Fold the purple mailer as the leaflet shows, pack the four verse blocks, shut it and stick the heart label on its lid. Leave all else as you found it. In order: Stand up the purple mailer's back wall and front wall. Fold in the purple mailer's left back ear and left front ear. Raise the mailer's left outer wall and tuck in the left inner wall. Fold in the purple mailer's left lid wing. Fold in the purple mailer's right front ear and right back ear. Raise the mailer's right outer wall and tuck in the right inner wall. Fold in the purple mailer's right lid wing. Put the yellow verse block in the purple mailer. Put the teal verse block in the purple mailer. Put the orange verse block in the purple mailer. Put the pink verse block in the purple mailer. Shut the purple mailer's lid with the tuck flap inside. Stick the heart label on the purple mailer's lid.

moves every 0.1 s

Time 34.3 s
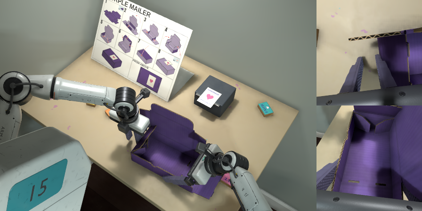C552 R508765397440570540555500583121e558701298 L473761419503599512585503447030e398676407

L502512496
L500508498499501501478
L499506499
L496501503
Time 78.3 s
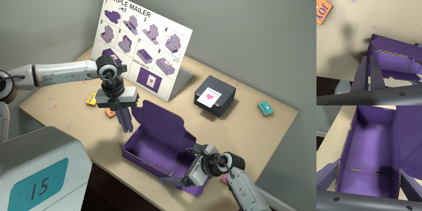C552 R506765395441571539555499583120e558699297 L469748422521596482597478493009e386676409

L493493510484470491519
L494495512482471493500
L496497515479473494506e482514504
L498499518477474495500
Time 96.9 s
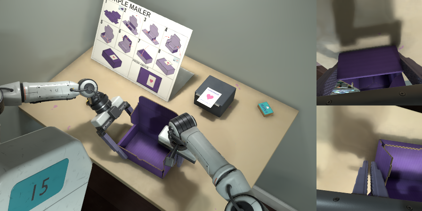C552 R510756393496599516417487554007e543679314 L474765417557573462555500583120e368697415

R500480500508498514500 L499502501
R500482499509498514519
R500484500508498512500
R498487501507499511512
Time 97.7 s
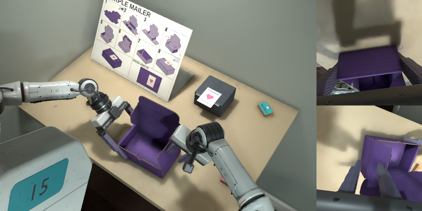C552 R507747395470590532422458547038e552685303 L474765417556574463555500583120e368697415

R489514507 Le504495500
R491515506500500500503
R495511503
hold
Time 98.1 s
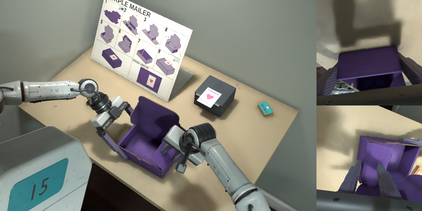C552 R503752398470590532423457547039e551686306 L474765417556574463555500583120e369696415

hold
hold
hold
hold
R498508501499500499500
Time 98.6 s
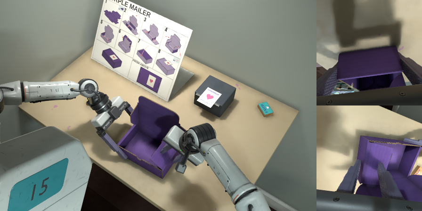C552 R503752398470590532422457547041e551686307 L474765417556574463555500583120e369696415

R497514502498500497497
R499515500495500493500
R502512499492501489492
R501509499490502486500
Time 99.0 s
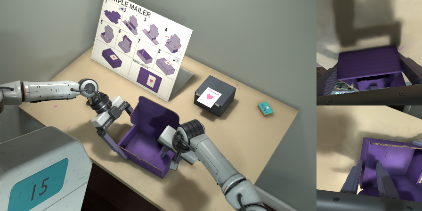C552 R503757398481595524419471551033e547684312 L474765417556574463555500583120e369696415

R499507500490502485500
R500510500490502485500
R500513500491502486500
R500516500493501488500
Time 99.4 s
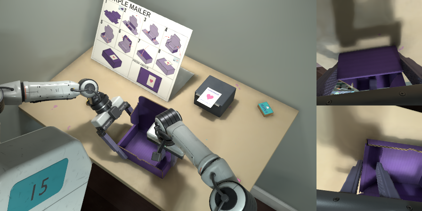C552 R502761398503599511417496555033e535680324 L474765417556574463555500583120e369696415

R501515500495501491495
hold
R502503499499500499485
R502499499
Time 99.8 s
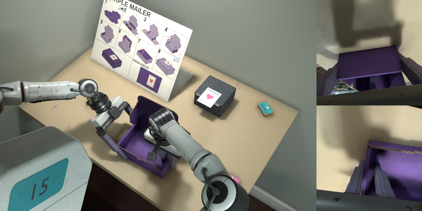C552 R503764398508599508417502556022e531680328 L474765417556574463555500584120e368696415

R504499497499500499490
R504497497499500498490e498494498 L501499499501501501500
R504497497499500498492
R503496498
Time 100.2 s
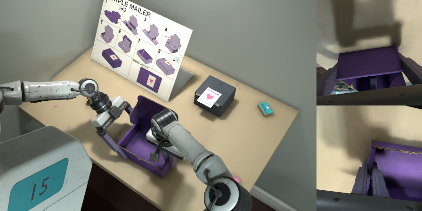C552 R505763397508599508417502556009e532679326 L474765417556574463555500583120e369696415

R500496500
R499496501
R499496501
L500501500
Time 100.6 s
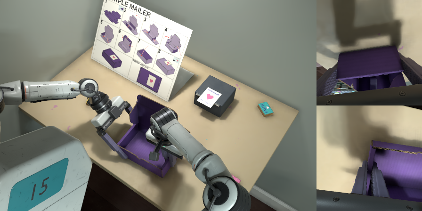C552 R505762397509599507417504556009e532678327 L474765417556574462555500583120e369696415

hold
hold
hold
R500503500 L500501500501500501509
R501507500501500501500
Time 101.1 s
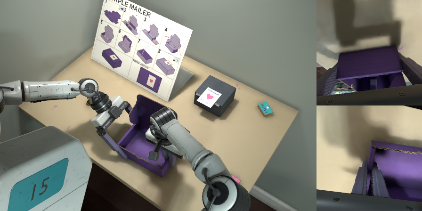C552 R504762397509599507417504556009e531678327 L474765417556574463555500583120e369696415

R502509499501500502500
R502510498 L501499499500500500505
R502510499
R501511499499500500500
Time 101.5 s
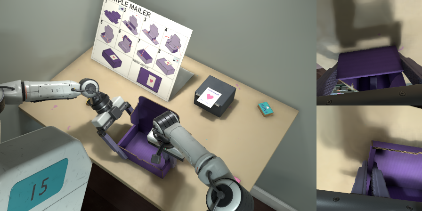C552 R505765397506599509417500555009e533680326 L474765417555575464555500583120e369695415

R501512499
R501511499
R501508498500500500500
R501507498
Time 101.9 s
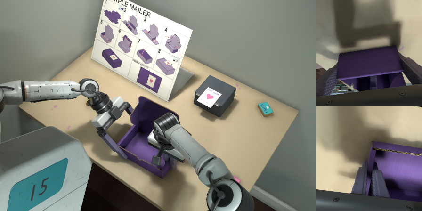C552 R505766397506599509417500555009e534681326 L474765417555575464555500583120e369695415

hold
hold
R501507498499500499511
hold
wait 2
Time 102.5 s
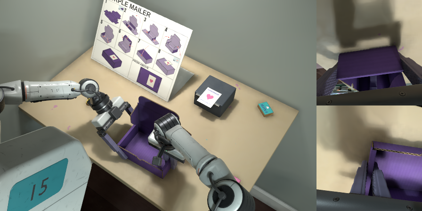C552 R506766396506599509417500555020e534681325 L474765417555575464555500583120e369695415

hold
R498507500499500500500
R497497500
R497480501
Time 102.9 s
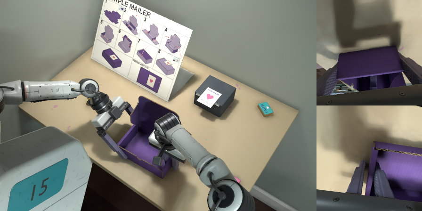C552 R505766396506599508417500555020e534680326 L474765417555575464555500583120e369695415

R497465500
R495461496e495481491
R496472497498500502480e494488497
R499488504493500505500
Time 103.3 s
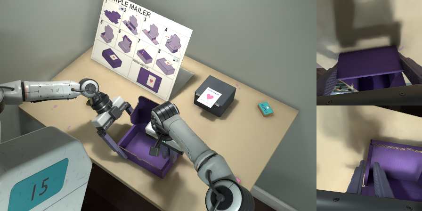C552 R504752396505600508417500555020e532674323 L474765417555575463555500583120e369695415

R501502506492500506500
R500508503
R500509500499500500500
R501511500
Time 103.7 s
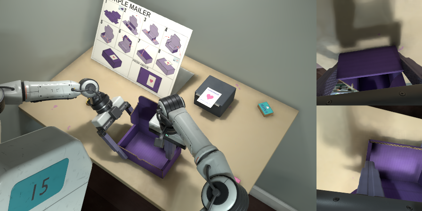C552 R504753397500600500417500555000e531678327 L474765417555575464555500583120e369695415

R501512500
R501515500
R501516499
hold
